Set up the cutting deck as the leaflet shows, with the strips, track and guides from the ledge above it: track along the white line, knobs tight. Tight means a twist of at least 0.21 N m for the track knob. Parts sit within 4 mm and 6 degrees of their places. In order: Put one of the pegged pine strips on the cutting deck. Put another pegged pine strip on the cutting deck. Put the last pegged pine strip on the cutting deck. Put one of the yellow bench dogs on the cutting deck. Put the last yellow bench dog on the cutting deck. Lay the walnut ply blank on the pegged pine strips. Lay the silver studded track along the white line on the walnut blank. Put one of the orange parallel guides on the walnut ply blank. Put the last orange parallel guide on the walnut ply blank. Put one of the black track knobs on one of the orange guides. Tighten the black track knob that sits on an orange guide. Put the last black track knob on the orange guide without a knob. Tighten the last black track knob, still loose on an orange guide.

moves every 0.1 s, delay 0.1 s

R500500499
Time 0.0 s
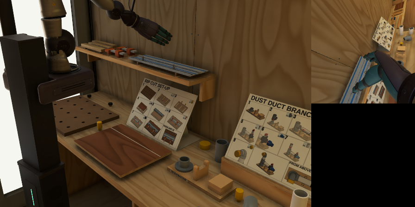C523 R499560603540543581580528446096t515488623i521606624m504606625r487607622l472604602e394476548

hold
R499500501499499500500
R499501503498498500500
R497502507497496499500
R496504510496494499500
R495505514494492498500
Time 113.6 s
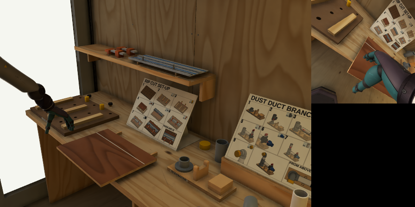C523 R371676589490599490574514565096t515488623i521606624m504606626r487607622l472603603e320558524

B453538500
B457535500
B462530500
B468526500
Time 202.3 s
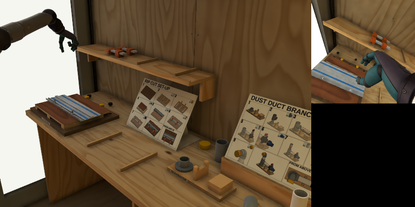C523 R372598691484597518575500566046t515516624i524577625m506578626r490540566l478539560e331562579

B567484500
B567484500
B566484501
B563485501
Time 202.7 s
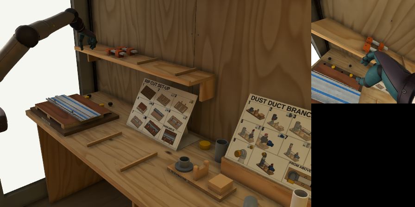C523 R397598705484597518575500566046t515516624i524577625m506578626r490540566l478539560e356562592

B558486500
B552487500
B545489500
B537491500
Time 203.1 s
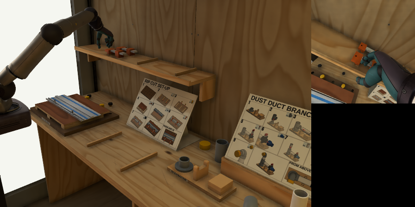C523 R422598718484597518575500566046t515516624i524577625m506578626r490540566l478539560e383562606

B528494500
B518496500
hold
hold
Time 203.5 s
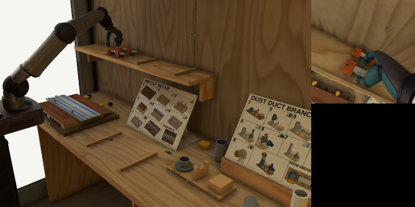C523 R431598723484597518575500566046t515516624i524577625m506578626r490540566l478539560e390562609

hold
hold
hold
hold
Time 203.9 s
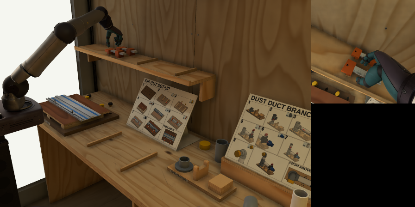C523 R430597722484597518575500566046t515516624i524577625m506578626r490540566l478539560e390562610

hold
hold
R502507499t500501500i500499500m500499500
R505515499
R506519499
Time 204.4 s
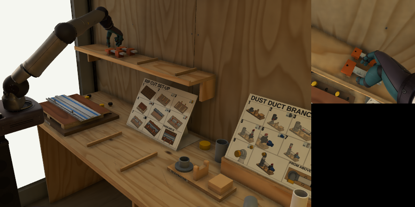C523 R431598723484597518575500566046t515516624i524577625m506577626r490540566l478539560e390562610

R504518499
R501516499
R499515499
hold
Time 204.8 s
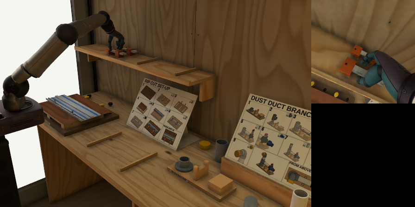C523 R433604723484597518575500566044t515517624i524576625m506577626r490540566l478539560e391564609

R499506498
hold
Rt500505500i500495500m500495500
R500499499
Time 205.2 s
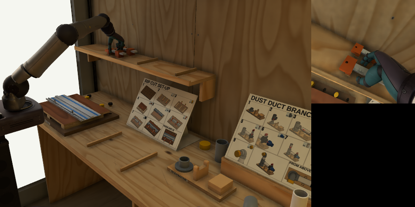C523 R432607722484597518575500566044t515517624i524576625m506577626r490540566l478539560e392564609

Ri500495500m500495500
Rt500504500i500495500m500494500
R499499499i500495500m500495500
Rt500504500i500495500m500494500
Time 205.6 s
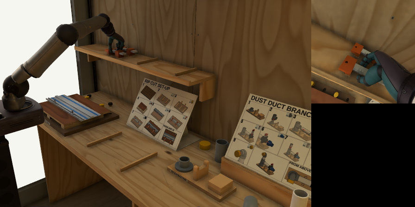C523 R433607722484597518575500566031t515523624i524569625m506569626r490540566l478539560e392564609

Rt500504500i500495500m500494500
Rt500504500i500495500m500494500
Rt500504500i500495500m500499499
Rt500501500i500499500m500498499
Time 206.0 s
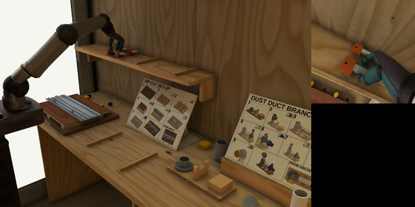C523 R433607722484597518575500566024t515525624i524564626m506564626r490540566l478539560e392564609

Rt500509498i499497499m500495498r500500499l501500499
Rt501516496i499493498m499491497r500500497l501500497
Rt501521494i498490497m499489496
Rr500500497l501500497
Rt502521494i499490497m500489496r500500497l501500497
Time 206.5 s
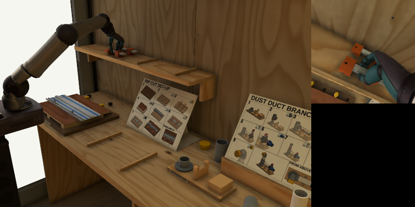C523 R432607722484597518575500566021t515527624i524563625m506563625r490540564l479539558e392564609

hold
Rr500500497l500500498
Rr500500497l500500498
hold
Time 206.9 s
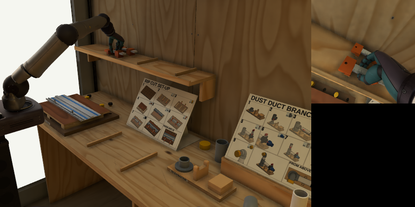C523 R433607722484597518575500566021t515527625i524563625m507563626r490540560l479539554e392564609

R499498499r500501498l500501498
R499493499
R498485498
R494474494r499501499l500501499
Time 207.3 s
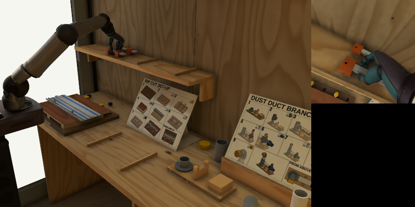C523 R432605722484597518575500566021t515527625i524562625m507563626r490541558l479540552e391564609

R490467491e492491496
R491472491e494493496
Rr500501499l500501499
R497493497
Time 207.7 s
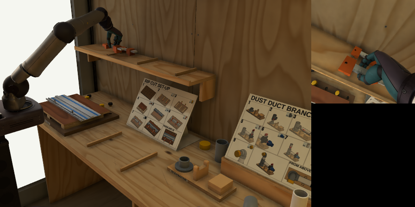C523 R430597720484597518575500566021t515527625i524562625m507563626r490542557l478541551e389561608

R499497498
hold
hold
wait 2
R479497490503504500500
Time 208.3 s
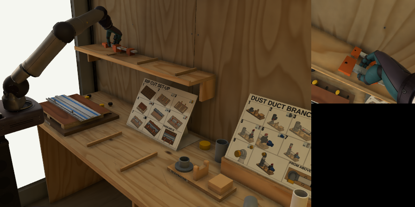C523 R430597720484597518575500566021t515527625i524562625m507563626r490542556l478542551e389561607

R458496481506508500500
R439495473509511499500e453459456
R432496470510512499500
R430502472509510500500
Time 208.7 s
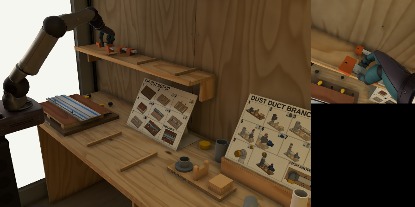C523 R415595714488595528581494558021t515527625i524562625m507563626r490542556l478542551e377550596

R431509476508508501500e432466471
R432519481505504501500e439474480
R435528486503500501500e450482488
R439537492500495501500
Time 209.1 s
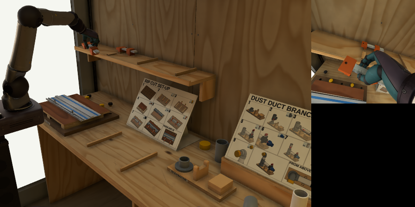C523 R396598709490593535585490552021t515527625i524562625m507563626r490542556l478542551e360542589

R444544497498491502500
R447548501497489502500
R449550503496488502500
R450551504496488502500
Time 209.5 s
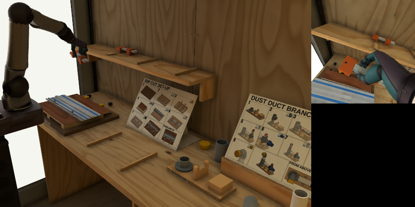C523 R378612709485593533580492559021t515527625i524562625m507563626r490542556l478542551e351539590

R450551504496489502500t503521493i498490497r500501499e500499526
R452550503496494502500e502500530
R453548502496500502500e503501533
R455546501496509502500e501502538
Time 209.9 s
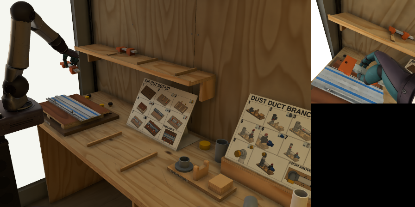C523 R363628710480594527574497567020t516527624i524563626m507563626r490543556l478542551e350538598

R457543500496516501500e504505543
R461539499496521501500
R465533499497523500500
R470529498497525500500
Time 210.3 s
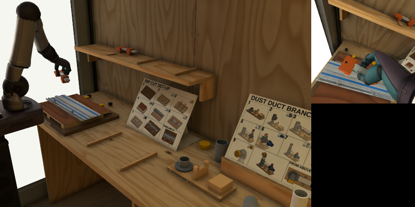C523 R350642711483595525584501554020t516527624i524563626m507563626r490543555l478542551e352539610

R473525498498525500500
R476523497497526500500
R478521497497525500500
R479519497497525500500
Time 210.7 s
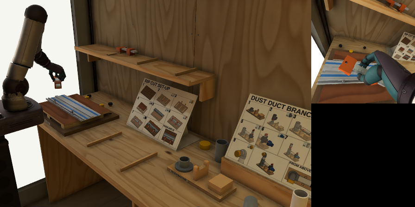C523 R341651711490596526596502526020t516527624i524563626m507563626r490543555l478542551e354545629

R481518497498525500500e496521546
R481517497498525500500e494522544
R482517496497525500500e492523542
R482517496497525499500e489524540
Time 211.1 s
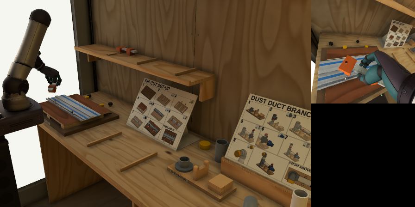C523 R336657711497596526600503502020t516527624i524563626m507563626r490543555l478542551e353550640

R482517496497526499500t501521494e488524538
R482517497498525500500
R482517497498525500500
R483517497497525500500e467513525
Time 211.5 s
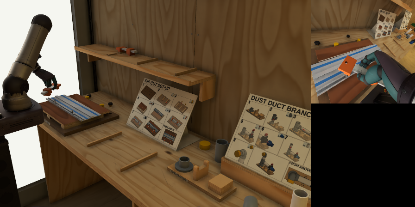C523 R330663710505597523596502472021t516527624i524563626m507563626r490543555l478542551e349559654

R483517497497525500500e446503517
R482516497497525500500e431498509
R482515498498525500500e428500506
R482516499498526500500e432507506
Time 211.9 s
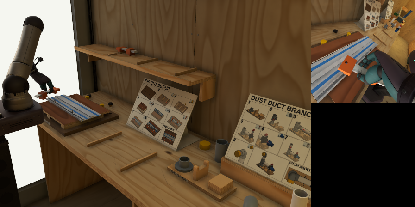C523 R325668709510598518586500450021t516527624i524563626m507563626r490543555l478542551e337560659

R483517499498525500500e437513507
R485523499499522500500e445519509
R488529499499517500500e454523511
R493527499500511500500e467520510
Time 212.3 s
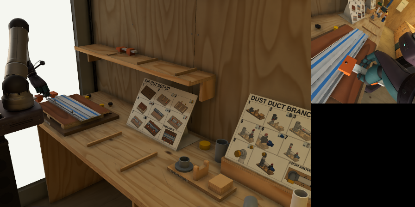C523 R320675709514598513570499429021t516527624i524563626m507563626r490543555l478542551e317563661

hold
R499507499
hold
hold
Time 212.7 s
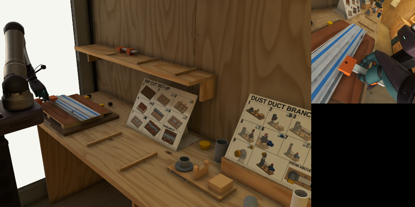C523 R319680709515598512565499424021t516527624i524563626m507563626r490543555l478542551e309567664

hold
hold
hold
R501499498
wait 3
R500500500499499500500
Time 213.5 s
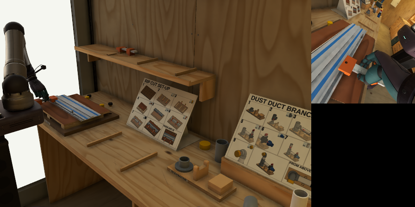C523 R319681709515598512565499424021t516527624i524563626m507563626r490543555l478542551e309567664

R500502502499498500500e492505502
R500504502e489506502
R500505501t500521493m499490496e487506500
R500504500e488506500
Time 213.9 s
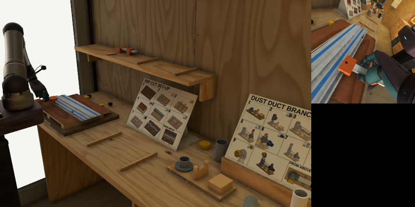C523 R319682710515598511566498425021t516527624i524563626m507563626r490543555l478542551e307568664

R500504499e489505500
Re492504500
hold
hold
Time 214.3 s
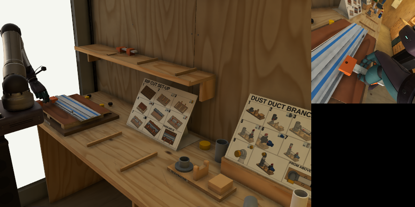C523 R319683710515598511566498425020t515528624i524563626m506563626r490543555l478542551e304569664

hold
hold
R500500499e495502500
hold
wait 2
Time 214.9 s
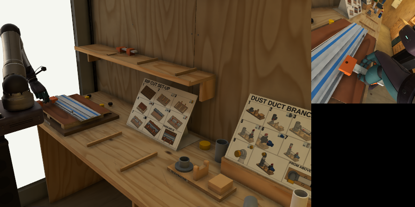C523 R319683710515598511566498425020t515528624i524563626m506563626r490543555l478542551e302570664

hold
R500500499500500499500t502524492i498487495m499487494
R499502499499500499500t503530489i498484494m499484493e492506501
R499504499t503530488e489507501
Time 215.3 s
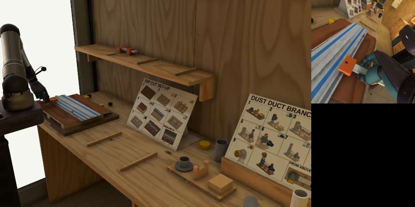C523 R319684710515598511566498425020t515528624i524563625m506563626r490543555l478542551e302570664

R500505499t503531488e488507500
R500505499e489506500
R500505499e490506500
R500504499e492505500
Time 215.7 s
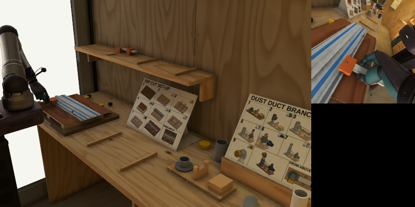C523 R319685710516598510566497425020t515528624i524562625m506563626r490543555l478542551e299572664

hold
hold
hold
hold
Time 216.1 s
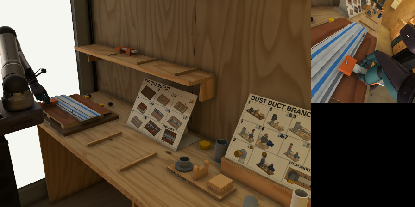C523 R319686710516598510566497425020t515528624i524562625m506563626r490543555l478542551e297573664

R500500499
R500501499501500501500e495502499
R500502499e492503499
R500502499e491504498
R501502499500500501500e494504500
R501502499
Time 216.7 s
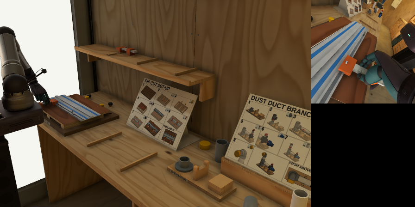C523 R319687710515598511566498425020t515528624i524562625m506563626r490543555l478542551e295573663

R501501499500500501500
hold
hold
Rt503524492i498488496m499488495
Rt501508498i499496499m500496499
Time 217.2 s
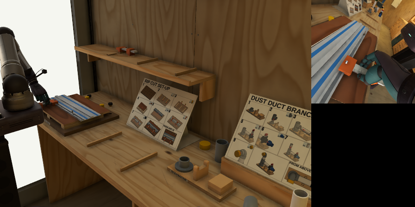C523 R319688710514598511566499425021t515527624i524563625m506563626r490543555l478542551e295574663

Rt500499500i500501500m500501500
R500500499t500497500i500503500m500503500
Rt500496500i500505500m500505500
Rt500488500i500514500m500515499r500498504l500498504
Rt500491500i500512500m500512499r500499503l500499503
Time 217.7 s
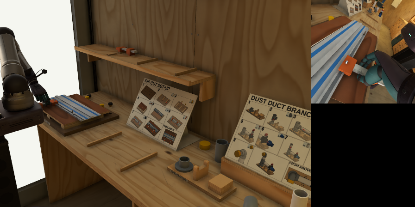C523 R319688710514598511566499425033t515521624i524569626m506570626r490542556l478541551e295574663

Rt500495500i499507500m500507499r500498507l501498506
Rr500499504
Rt500501500l500500503
Rr500500502l500500502
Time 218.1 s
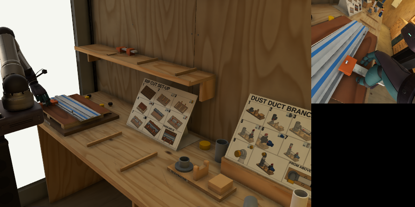C523 R319688710514598511566499425045t515516624i524576626m506577625r490540562l479539557e295574663

Rt500501500r500500502l500500502
Rr500500502
Rr500500502
Rr500500502l501500501
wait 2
R500488499
R501475499t500499500i500501500
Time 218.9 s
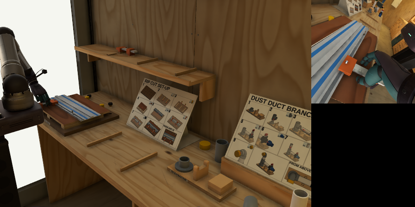C523 R319688710514598511566499425044t515517624i524576626m506577625r490540566l479539560e295574663

R505463500
R511457501500499500500
R525454505500496500500
R539452509500494499500
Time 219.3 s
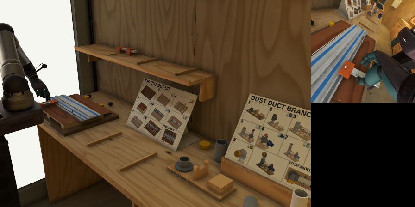C523 R322675711514598511567499426045t515516624i524577626m506577625r490540566l479539560e297566659

R550451512500492499500
R554450513500491499500
R556449513500491499500
R555449512500491499500
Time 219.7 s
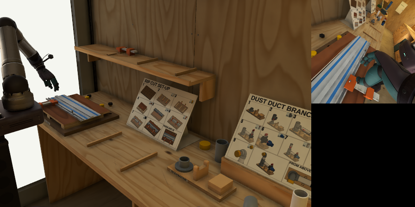C523 R336662714513598512572498431046t515516624i524577626m506577625r490540566l479539560e303560655

R555448510500490499500
R554447507500489498500
R554446503500487498500
R553445499500485498500
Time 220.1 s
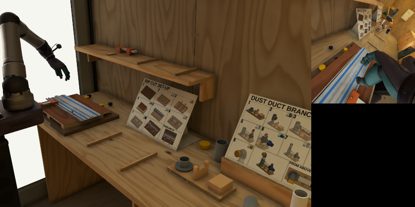C523 R353646718513598513580498440046t515516624i524577626m506577625r490540566l479539560e310554650

R551443495500482498500
R549442491500481498500
R547441486500479498500
R546441483500478498500
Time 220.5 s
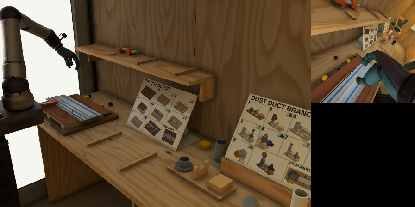C523 R371626716511598515591496458046t515516624i524577626m506577625r490540566l479539560e319544637

R545440482500477497500
R546441481500476497500
R548444485500475497500
R551449489500475497500
